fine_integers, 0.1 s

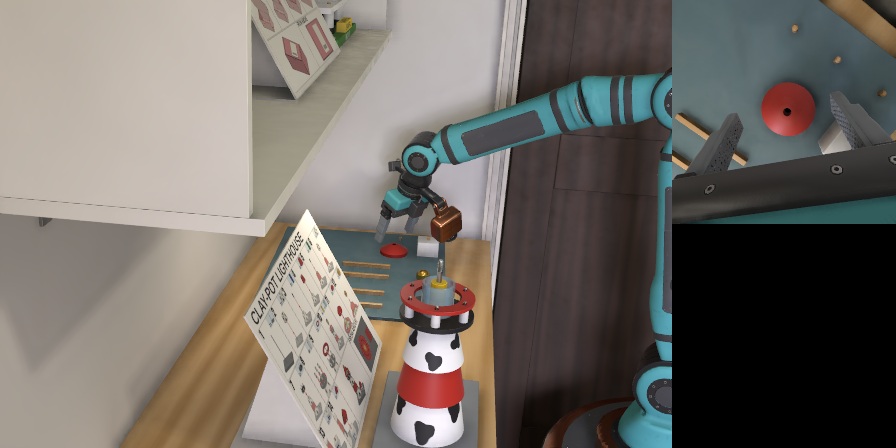R 717 42 822, 33 -9 -94, -26 -97 0, 90. Camera -151 1630 1557, 51 -78 -37, -83 -56 3
71713,4158,82200,30275,-4030,5298,8984

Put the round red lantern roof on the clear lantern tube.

71874,3983,81905,30236,-4058,5323,8984
